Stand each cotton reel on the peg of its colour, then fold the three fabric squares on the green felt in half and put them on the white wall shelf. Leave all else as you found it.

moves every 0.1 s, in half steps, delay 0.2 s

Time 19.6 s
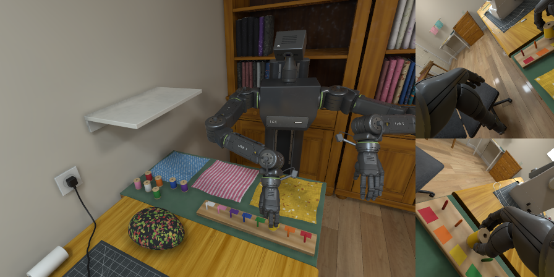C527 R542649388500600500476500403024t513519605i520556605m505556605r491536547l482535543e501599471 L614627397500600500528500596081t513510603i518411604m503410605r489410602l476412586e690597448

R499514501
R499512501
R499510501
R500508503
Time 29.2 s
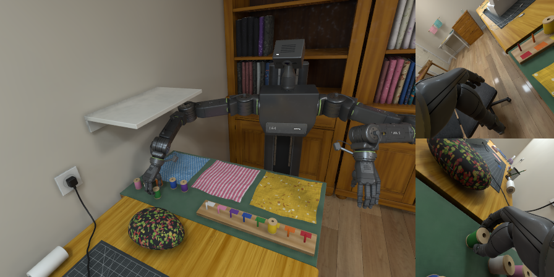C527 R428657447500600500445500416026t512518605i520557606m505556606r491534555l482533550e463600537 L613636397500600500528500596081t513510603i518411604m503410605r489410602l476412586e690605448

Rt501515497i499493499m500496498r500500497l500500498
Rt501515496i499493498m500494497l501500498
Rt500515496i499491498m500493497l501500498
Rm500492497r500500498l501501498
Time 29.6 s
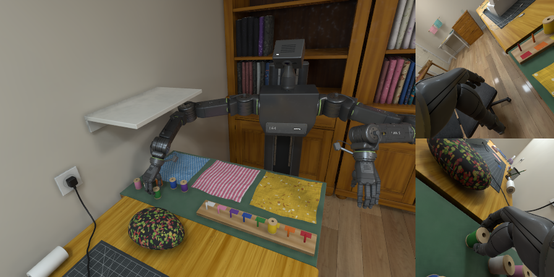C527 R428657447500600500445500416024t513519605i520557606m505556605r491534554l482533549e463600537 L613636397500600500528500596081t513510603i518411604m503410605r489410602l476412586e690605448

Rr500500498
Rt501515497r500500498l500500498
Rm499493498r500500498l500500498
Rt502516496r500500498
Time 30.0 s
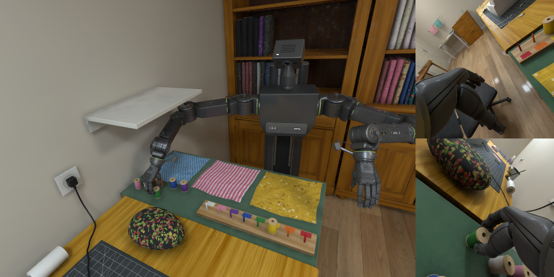C527 R428657447500600500445500416023t512519604i520556606m506555605r491534551l482534547e463600537 L613636397500600500528500596081t513510603i518411604m503410605r489410602l476412586e690605448

Rt502517496r500501498l500500498
R503496500r500501498
R503490500
R503480500
R501466501
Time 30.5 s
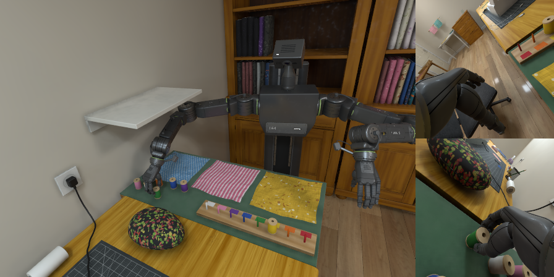C527 R428657447500600500445500416023t512519605i520556606m505555605r492535549l482534544e463600537 L613636397500600500528500596081t513510603i518411604m503410605r489410602l476412586e690605448

R501454501t502511498i498493498m500495499r500501499l500501499
R501442501
R506434500
R517428492t501512497m500496498r500501499
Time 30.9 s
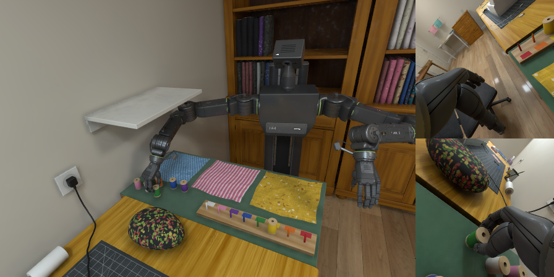C527 R428653447500600500445500416023t512519605i520556606m505554605r492535548l482534544e463600538 L613636397500600500528500596081t513510603i518411604m503410605r489410602l476412586e690605448

R536432483
R564450469500496500500
R587470458500492500500
R601484450500488500500
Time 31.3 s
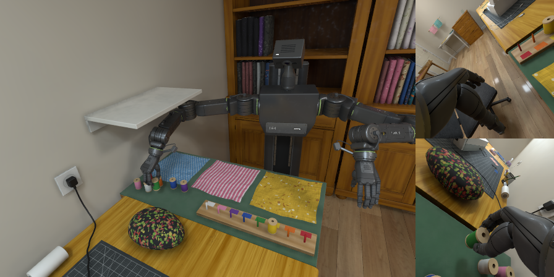C527 R430643446500600500445500416023t513519605i520556606m505554605r492536547l482535543e463598538 L613636397500600500528500596081t513510603i518411604m503410605r489410602l476412586e690605448

R608490447500486500500t500514497i499491498m500495498
R613494445500484500500t500516496i499491497m500494498
R614496444500484500500t501517496i499490497e501496450
R616496443500484500500
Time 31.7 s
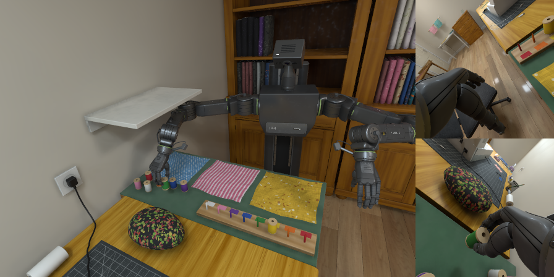C527 R443639439500600500449500414023t513519605i520556606m505554605r492536547l482535543e463598534 L613636397500600500528500596081t513510603i518411604m503410605r489410602l476412586e690605448

R614494444500484500500
R614494444500484500500
R614494444500484500500
R613496442500484500500
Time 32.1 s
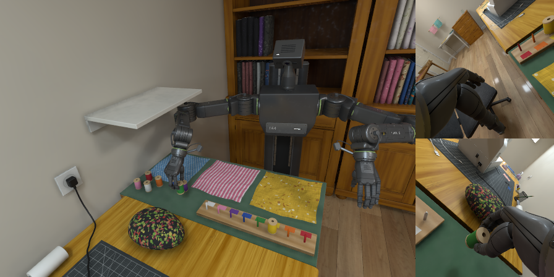C527 R462639429500600500458500409023t512520605i520556605m505554605r492536547l482535543e464598525 L613636397500600500528500596081t513510603i518411604m503410605r489410602l476412586e690605448

R614496444499484499500
R614496444499484499500e522498423
R614496444499484499500
R614494444500484500500
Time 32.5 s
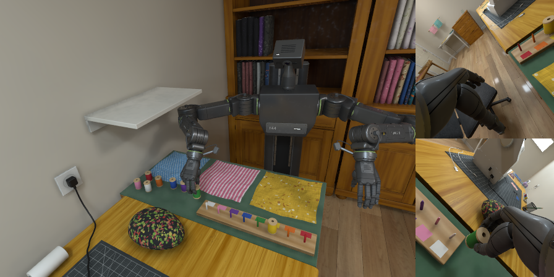C527 R477638421500600500464500407023t512520605i520556605m505554605r492536547l482535543e466598516 L613636397500600500528500596081t513510603i518411604m503410605r489410602l476412586e690605448

R614494444500484500500
R613494445500484500500
R613496445500484500500
R610496445497484500500
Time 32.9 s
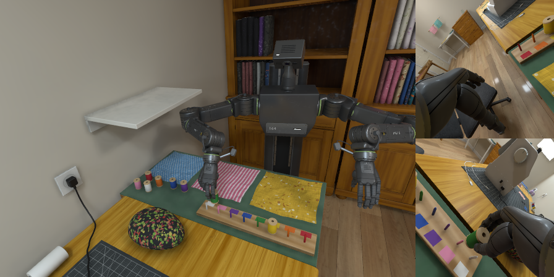C527 R495638412500600500472500404023t512520605i520556605m505554605r492536547l482535543e470598504 L613636397500600500528500596081t513510603i518411604m503410605r489410602l476412586e690606448

R608496447497486500500e551498423
R601496450499488499500e554494426
R594496454500490500500
R582498460
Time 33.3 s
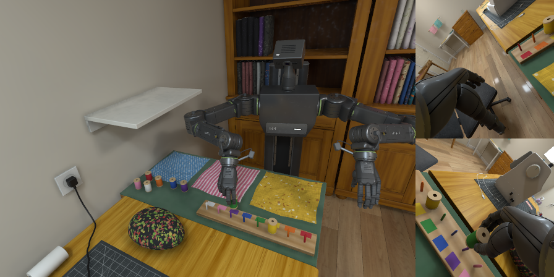C527 R512637404500600500480500402023t512520605i520556605m505554605r492536547l482535543e477598492 L613636397500600500528500596081t513510603i518411604m503410605r489410602l476412586e690606448

R572502466
R555510474
R540520482
R526526490
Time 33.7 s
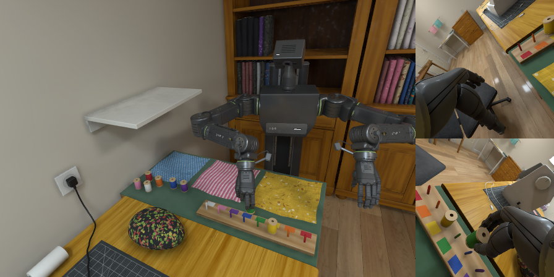C527 R525637397500600500485500401023t512520605i520556605m505554605r492536547l482535543e485598482 L614636397500600500528500596081t513510603i518411604m503410605r489410602l476412586e690605448

R513524496
R506516500
Rt503516496i498490497
hold
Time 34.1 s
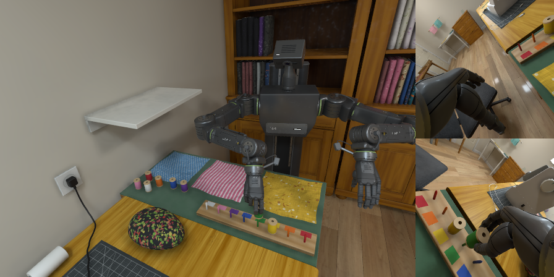C527 R530641394500600500485500401023t512520605i520556605m505554605r492536547l482535543e489599479 L614636397500600500528500596081t513510603i518411604m503410605r489410602l476412586e690605448

hold
hold
R499500501
hold
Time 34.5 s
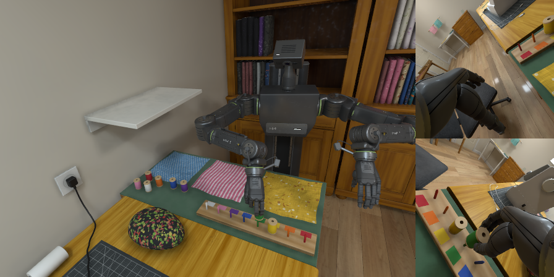C527 R531642394500600500485500401023t513519605i520556605m505554605r492536547l482535543e489600479 L614636397500600500528500596081t513510603i518411604m503410605r489410602l476412586e690605448

R496502501
R494506503
R493510501
R493512501
R496512501
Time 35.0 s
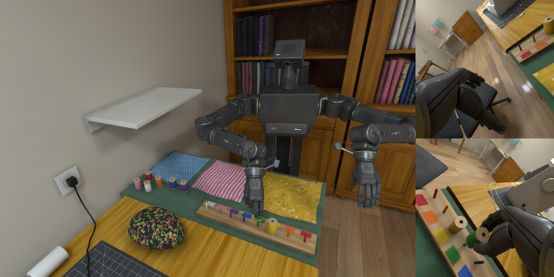C527 R530642394500600500485500401023t513519605i520556605m505554605r492536547l482535543e489600479 L614636397500600500528500596081t513510603i518411604m503410605r489410602l476412586e690605448

R499514501
R500514503
R500514503
R500514503
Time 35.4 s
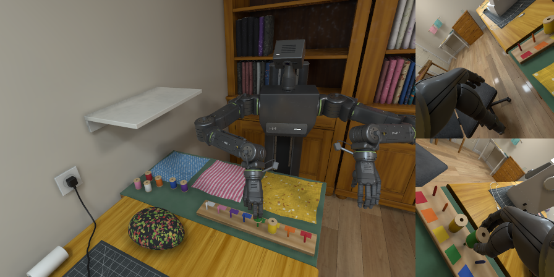C527 R529645394500600500485500401023t513519605i520556605m505554605r492536547l482535543e489601479 L614636397500600500528500596081t513510603i518411604m503410605r489410602l476412586e690605448

R499514501
R500514503
R500514503
R500514503t501517496m501494498
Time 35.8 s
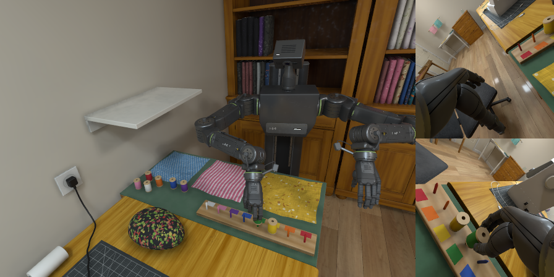C527 R529647394500600500485500401023t513519605i520556605m505554605r492536547l482535543e489602479 L614636397500600500528500596081t513510603i518411604m503410605r489410602l476412586e690605448

R500514503
R499514501
R499514501t501516496m500495498l500501500
R499514501t500512498i499492498m500496499
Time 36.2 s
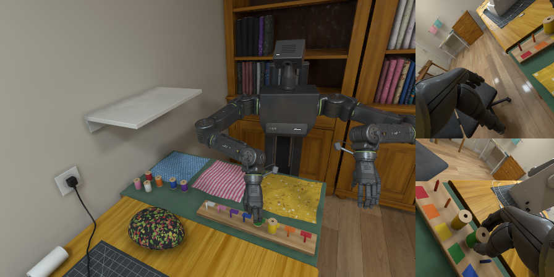C527 R529649394500600500485500401023t513519605i520556605m506554605r492536547l482535543e489604479 L614636397500600500528500596081t513510603i518411604m503410605r489410602l476412586e690605448

R500514503
R500514503t501512497e503500497
R500510503
R500506503
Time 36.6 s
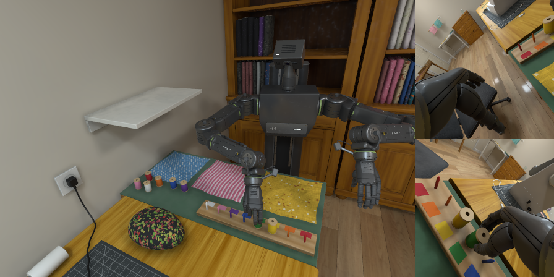C527 R529652394500600500485500401023t512519605i520556605m506555606r492536547l481536543e489605479 L614636397500600500528500596081t513510603i518411604m503410605r489410602l476412586e690605448

R500504503
hold
Rt502514497i498492498m500495498
Rt503515497i498491498
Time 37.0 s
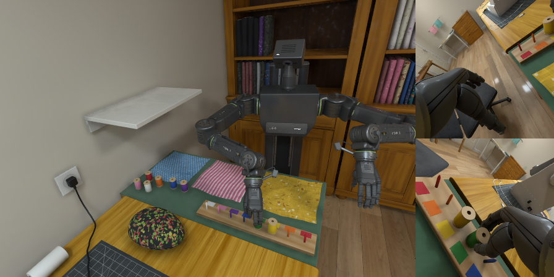C527 R529653394500600500485500401023t512519604i520556605m506554606r492536547l481536543e489604479 L614636397500600500528500596081t513510603i518411604m503410605r489410602l476412586e690605448

R499498501t503517496i498490497m500494497
Rm500494498
hold
hold
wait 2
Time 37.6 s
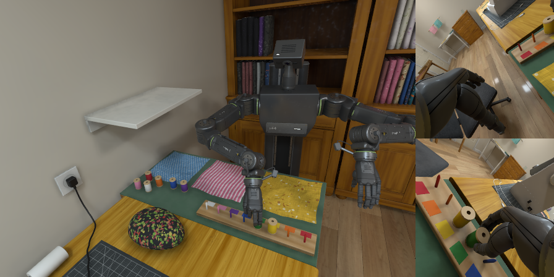C527 R529653394500600500485500401023t513519605i520556605m506554605r492536547l481536543e489604479 L614636397500600500528500596081t513510603i518411604m503410605r489410602l476412586e690605448

R500500503t501511498i499494499m500496499
Rt500503500i500498500m500499500
Rt500499500i500501500m500501500
Rt500499500i500501500m500501500
Rt500498500i500502500m500502500
Rt500498500i500503500m500503500
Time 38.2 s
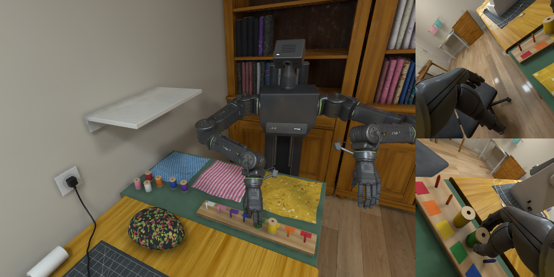C527 R529653394500600500485500401025t512518605i520557606m506555606r492536547l481536543e489604479 L614636397500600500528500596081t513510603i518411604m503410605r489410602l476412586e690605448

Rt500494500i500508500m500509500r500500501l500500501
Rt500490500i500512500m500514500r500497503l501498504
Rt500490500i500512500m500514500r500499504l500499503
Rt500494499r500499506l501498504
